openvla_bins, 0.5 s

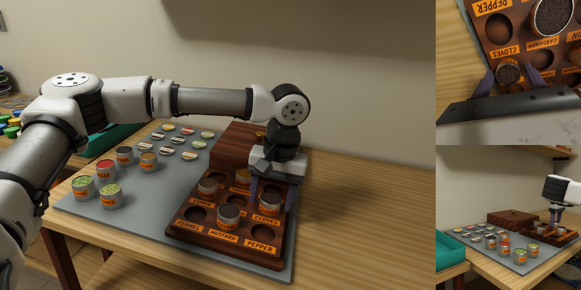R 117 123 572, -4 88 47, -95 -19 26, 66. Base. Camera 1302, 5 -88 -48

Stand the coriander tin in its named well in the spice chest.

91 72 124 128 128 128 152 128 128 128
